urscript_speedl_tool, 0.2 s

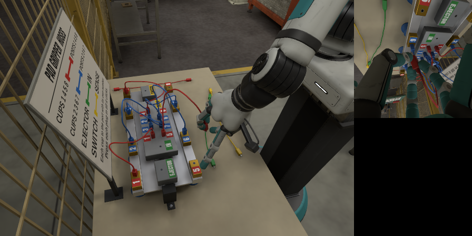R 94 443 390, -34 89 29, -79 -44 43, 16, tips 0 -14 146, 113 -37 129, 11 12 148, -11 12 147, -113 -37 129. Base. Camera 668, 1 73 69, 100 -1 0

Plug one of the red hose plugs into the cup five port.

speedl(in_tool([0.143, -0.064, 0.091, -0.51, -0.07, 0.27]), a=5)
rq_move(235)
set_thumb([0.000, 0.000, 0.000])
set_index([0.000, 0.000, 0.000])
set_middle([-0.005, -0.005, -0.003])
set_ring([0.005, 0.000, -0.003])
set_little([0.000, 0.000, 0.000])
set_base([0.000, 0.000, 0.00])
